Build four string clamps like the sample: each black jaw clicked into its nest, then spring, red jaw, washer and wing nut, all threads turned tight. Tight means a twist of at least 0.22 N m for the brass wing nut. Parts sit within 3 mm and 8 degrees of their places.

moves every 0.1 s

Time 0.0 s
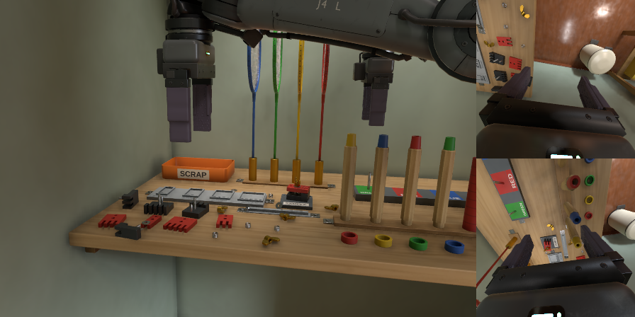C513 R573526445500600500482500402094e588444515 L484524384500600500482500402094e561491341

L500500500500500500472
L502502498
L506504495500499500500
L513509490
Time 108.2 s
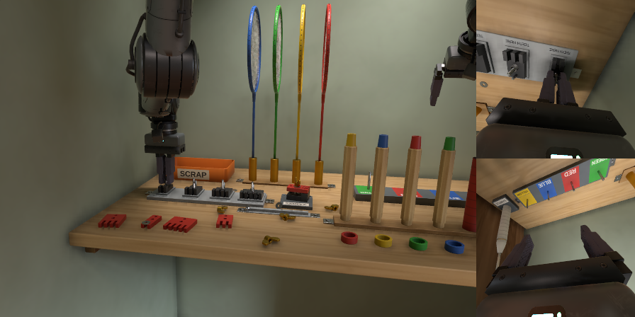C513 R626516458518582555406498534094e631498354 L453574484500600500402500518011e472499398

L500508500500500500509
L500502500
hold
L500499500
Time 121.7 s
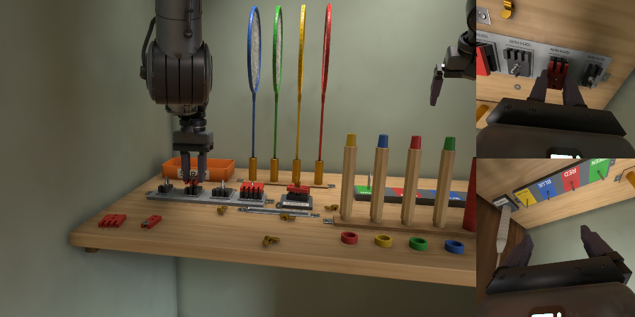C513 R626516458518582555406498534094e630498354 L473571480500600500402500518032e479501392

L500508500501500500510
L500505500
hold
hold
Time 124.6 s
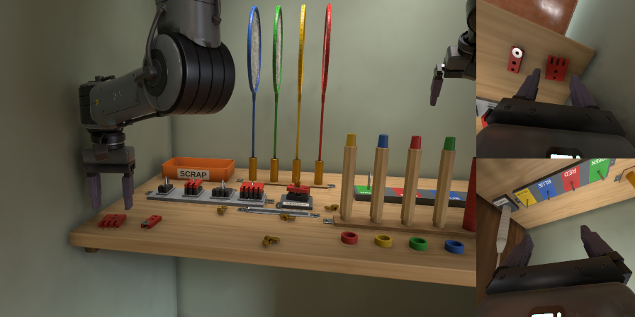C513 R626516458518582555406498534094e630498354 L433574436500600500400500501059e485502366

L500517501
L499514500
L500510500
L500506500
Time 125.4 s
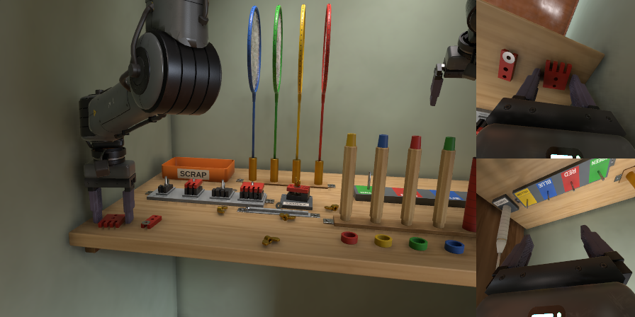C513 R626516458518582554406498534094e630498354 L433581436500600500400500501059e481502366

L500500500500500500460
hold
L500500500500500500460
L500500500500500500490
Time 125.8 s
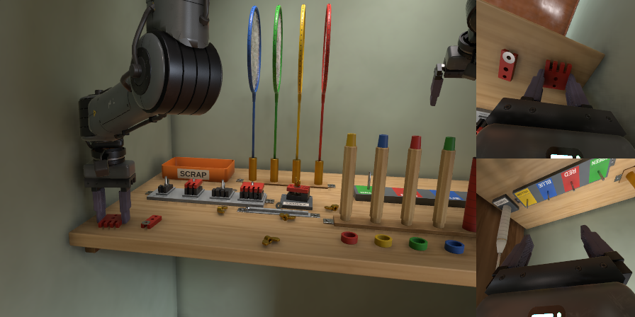C513 R626516458518582555406498534094e630498354 L433581436500600500400500501043e482502366

L500499500500500500490
L501495500500500500490
L503489502
L509484507
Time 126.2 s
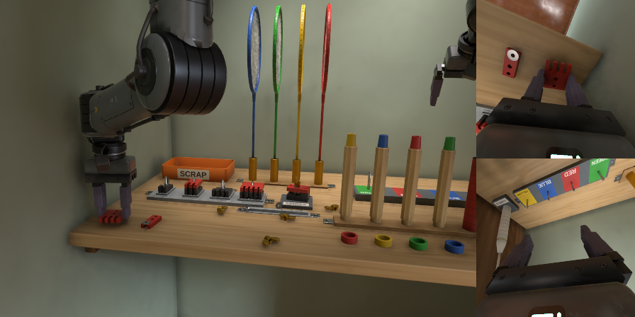C513 R626516458518582554406498534094e630498354 L434577437500600500400500501043e483502366

L517483512500501500500
L528485519500503500500
L535488525500504500500
L540491528500504500500
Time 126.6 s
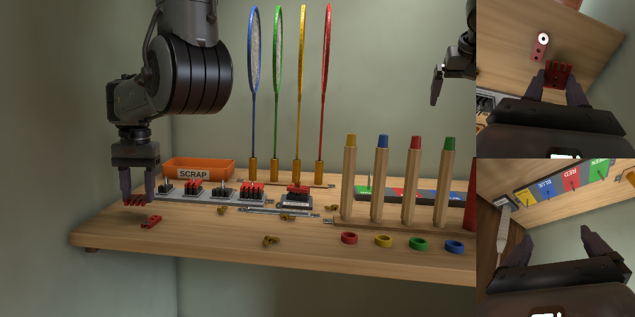C513 R626516458518582555406498534094e630498354 L447571446500600500400500505043e485502366

L542493530500504500500
L543493530500503500500
L544493530500503499500
L544493530500504499500
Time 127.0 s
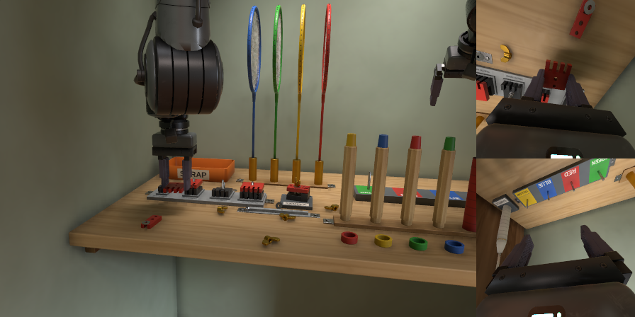C513 R626516458518582555406498534094e630498354 L467568459500600500401500511043e483502371

L543493530500504500500
L542494530500504500500
L541495528500504499500
L535497524501503499500
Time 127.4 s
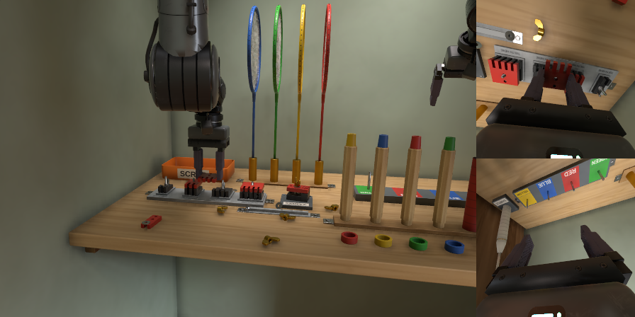C513 R626516458518582555406498534094e630498354 L483566471500600499401500516043e482502381

L527500519501502500500
L516503511500501500500
L507503505
L503502502
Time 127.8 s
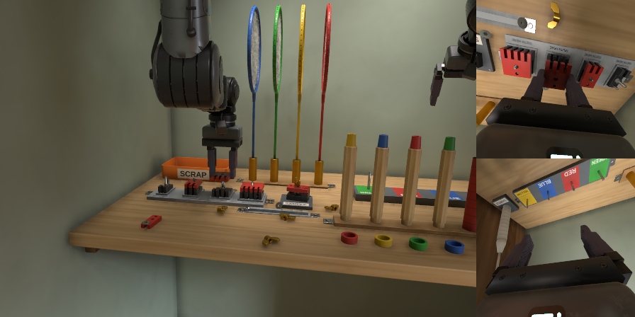C513 R626516458518582555406498534094e630498354 L492567476500600500402500518043e483502387

hold
hold
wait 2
L500501500
L500504500
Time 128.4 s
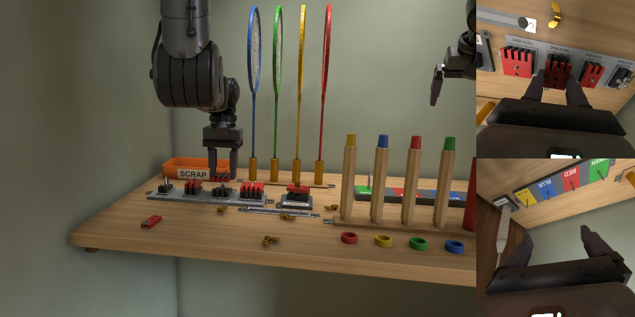C513 R626516458518582555406498534094e630498354 L492567476500600500402500518043e483501387

L500506500
L500507500
L500508500
L500509500
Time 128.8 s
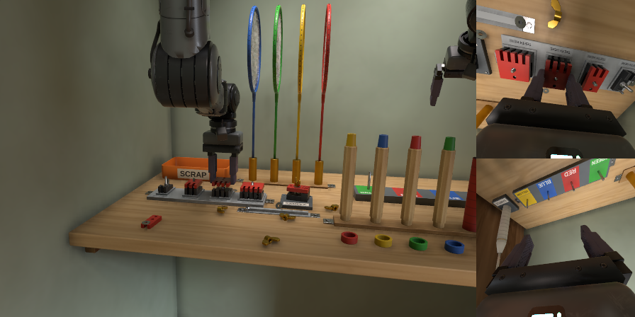C513 R626516458518582555406498534094e630498354 L492570476500600500402500518043e482501388

L500508501501500500510
L500505500
hold
L500500500
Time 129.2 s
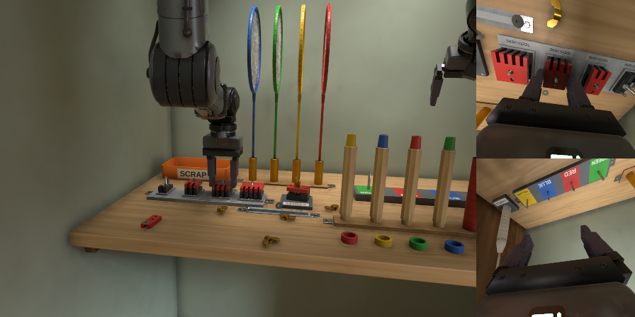C513 R626516458518582555406498534094e630498354 L492573476500600501402500518053e482501388

hold
hold
L500499500
L500494500
L499489498500499500500
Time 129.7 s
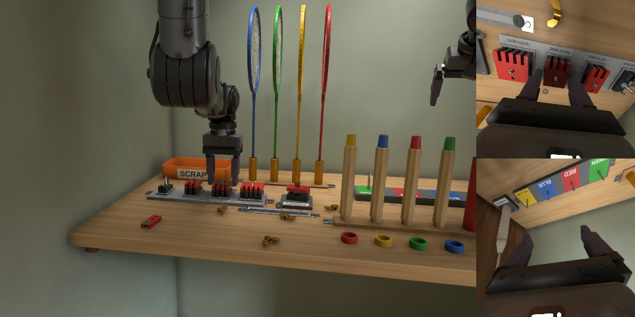C513 R626516458518582555406498534094e630498354 L492571477500600501402500518053e482501388

L494486493499494500500
L490486488499490500500
L493491492500493500500
Le498500501
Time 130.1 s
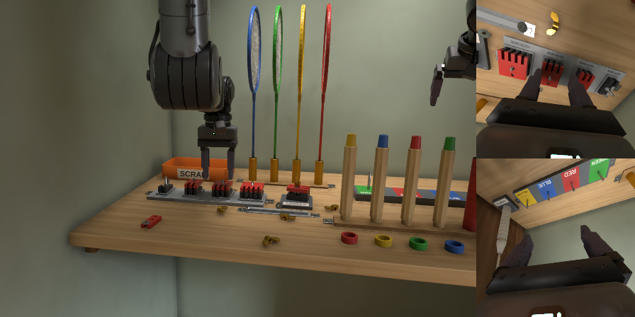C513 R626517458518582554406498534094e630498354 L489566473500600500400500508053e483502383

hold
Le497499506
L500500499e496499508
Le496499509
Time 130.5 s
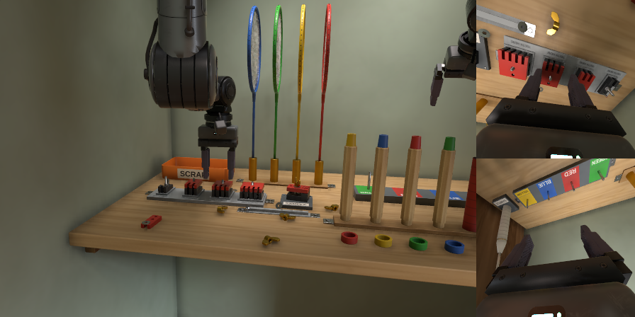C513 R626516458518582555406498534094e631498354 L489566473500600500400500508053e481502386

Le496499509
L499500499500499500480e496499508
L490500488500489500500e500501492
L478499474500477500500e506503473
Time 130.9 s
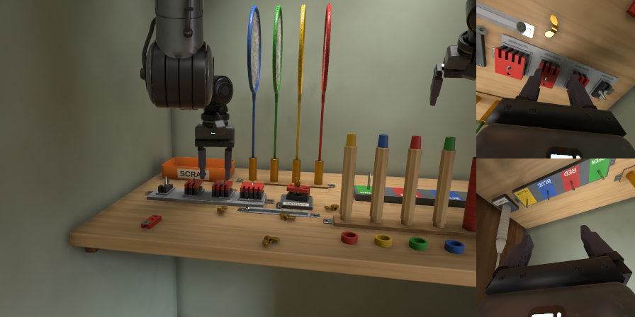C513 R626516458518582555406498534094e630498354 L485565470500600501400500496051e480502387

L471502463499469499500e508503461
L468505460500466500500e505501458
L467506460500464500500e503499459
L466506460500464500500
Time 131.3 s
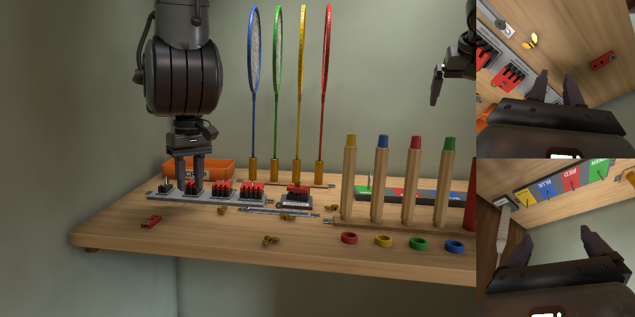C513 R626516458518582555406498534094e630498354 L471567452500600500416501445033e483502369

L467506460500464500500
L468506460500465500500
L470506464500468501500
L473505468499471501500
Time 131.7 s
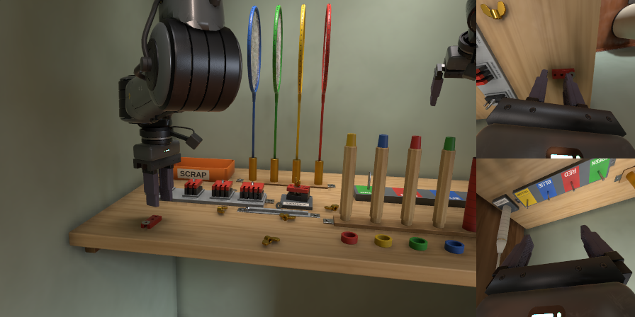C513 R626516458518582554406498534094e631498354 L459570437500600500450500414033e488500355

L479503476500478500500
L487502485500486500500
L494502492500493500500
hold
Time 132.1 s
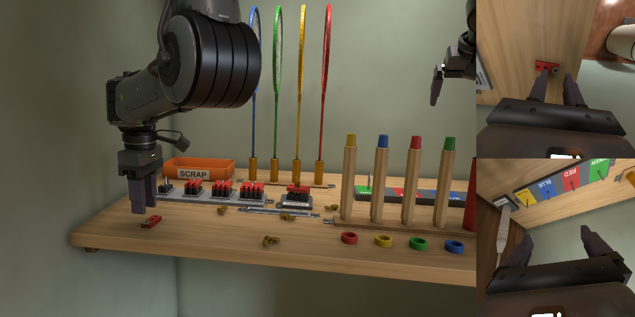C513 R626516458518582555406498534094e631498354 L452571429501600500472500404033e493498352

hold
hold
hold
L500504501
L500509501
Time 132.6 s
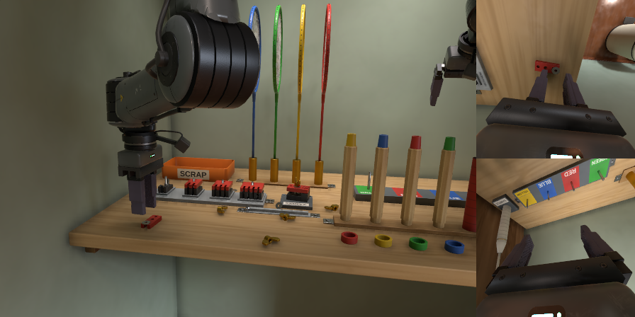C513 R626516458518582555406498534094e631498354 L452572429500600500472501404033e492498352

L500513500
L500515500
L500513500
L500508500
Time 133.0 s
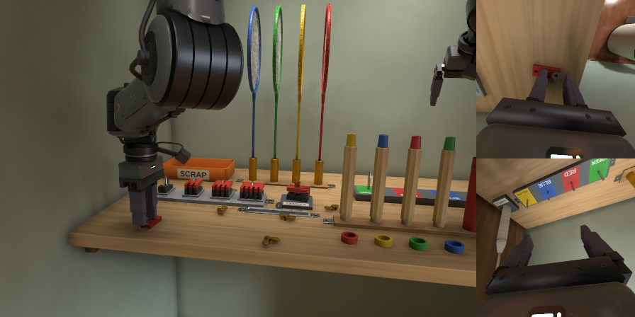C513 R626516458518582555406498534094e631498354 L452578429500600500472500404033e488499352

L500504500
L500501500500500500480
hold
hold
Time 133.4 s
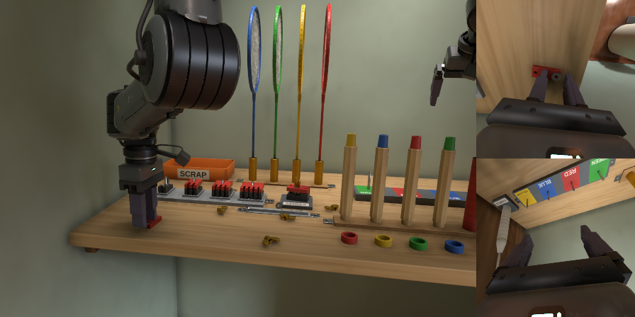C513 R626516458518582555406498534094e631498354 L452579429500600500472501404027e488499352

hold
L500501499
hold
hold
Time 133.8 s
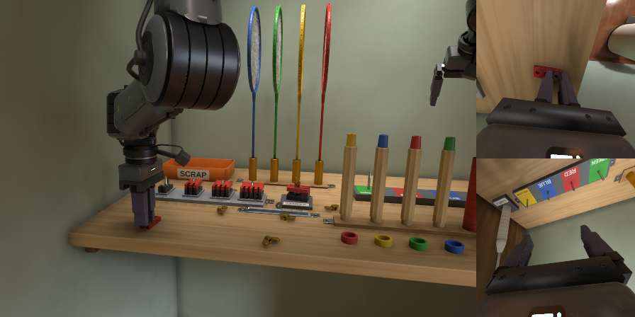C513 R626516458518582555406498534094e631498354 L452579429500600500472500404016e487499352

L501496500
L501490502500502500500
L503485509500507501500
L506483517499514501500
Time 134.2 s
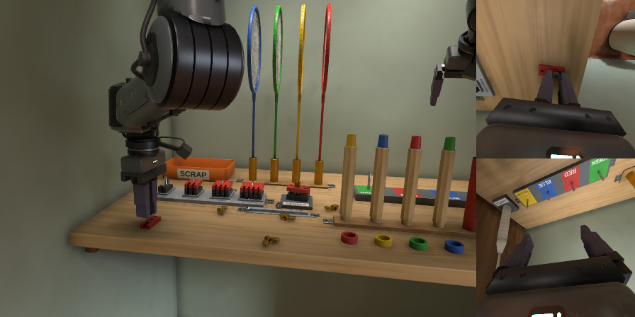C513 R626516458518582554406498534094e631498354 L453574432499600500465500406016e488499352

L511485528499523500500
L515487538500530499500
L517490543500535499500
L518493545500538500500
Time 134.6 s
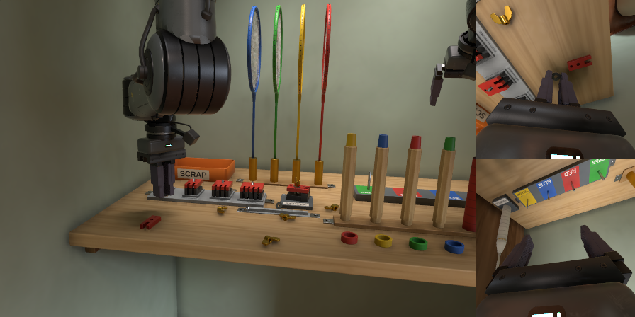C513 R626516458518582555406498534094e631498354 L460569449500600500425500434016e485501364

L518494547500539500500
L518494546500538500500
L518495546500538500500
L517496543500536499500e486495547
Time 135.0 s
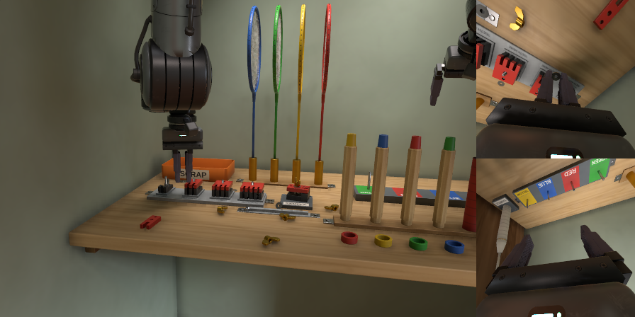C513 R626516458518582555406498534094e631498354 L467567467499600500402499480016e478502383

L514498536500530499500
L511500527500522500500
L507503516500513500500
L503504507500507499500
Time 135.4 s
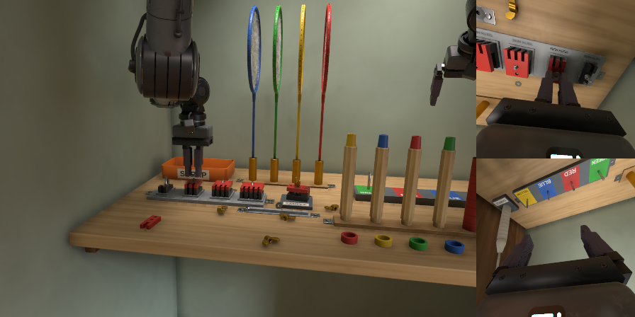C513 R626516458518582555406498534094e631498354 L472566479499600500401500516016e473499397

L501503502
hold
hold
L501500501
L501501501
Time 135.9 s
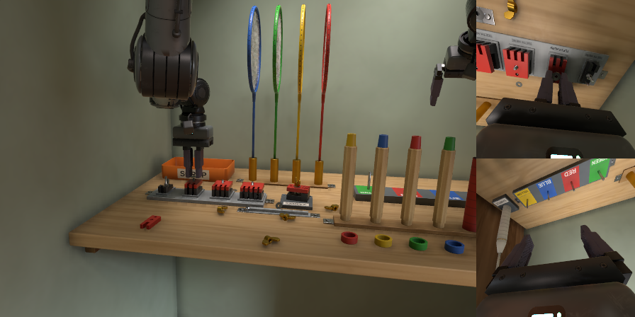C513 R626516458518582555406498534094e631498354 L473567480500600499402500518016e472499398

L500502501
L500502501
L500503500
L500503500
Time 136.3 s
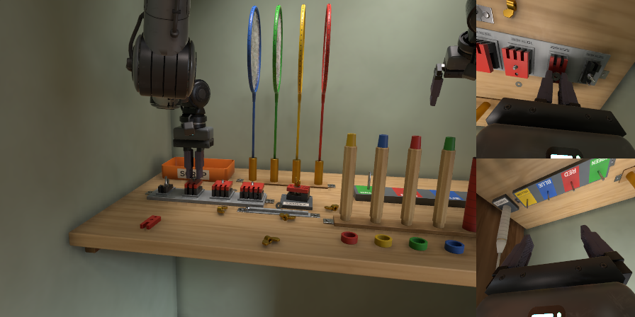C513 R626516458518582555406498534094e631498354 L473568480500600500402500518016e472498398

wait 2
L500500500
hold
L500501500
L500503500
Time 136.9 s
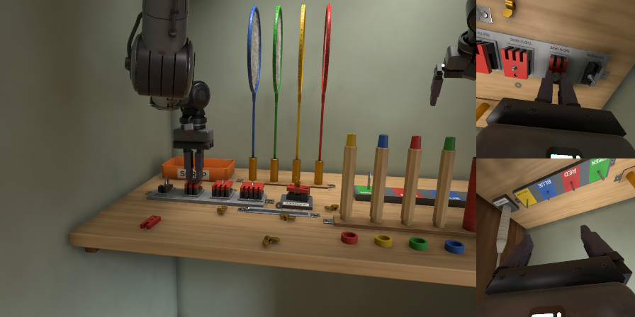C513 R626516458518582555406498534094e631498354 L473569480500600499402500518016e471498398

L500505500501500500510
hold
hold
hold
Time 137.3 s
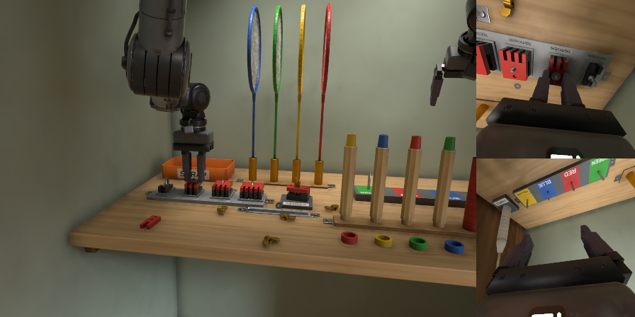C513 R626516458518582555406498534094e631498354 L473570480500600500402500518026e470498398

L500499500
L500494500
L500488500500500500511
L500485500
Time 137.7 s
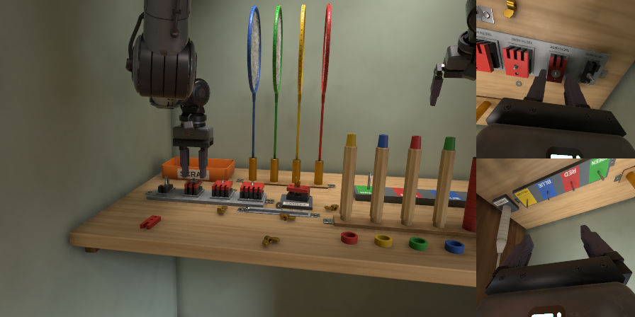C513 R626516458518582555406498534094e631498354 L473567480500600500402500518037e472499398

L500486500
L500492500
hold
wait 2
L500500499
